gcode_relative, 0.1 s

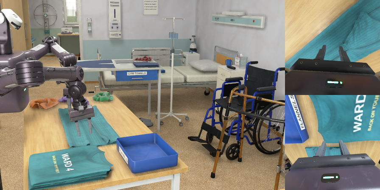R 422 -215 964, 11 2 -99, -98 -18 -11, 43. L 348 233 955, -3 1 -100, 54 84 0, 43. Base. Camera 445 -1615 1530, 17 95 -27, 98 -18 0

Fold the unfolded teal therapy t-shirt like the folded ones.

T1 G91 G1 X-2.9 Y3.5 Z1.4 A0.1 B0.7 C2.6 S43.2
T2 G91 G1 X7.7 Y-6.4 Z2.7 A-0.3 B0.1 C-3.9 S43.3
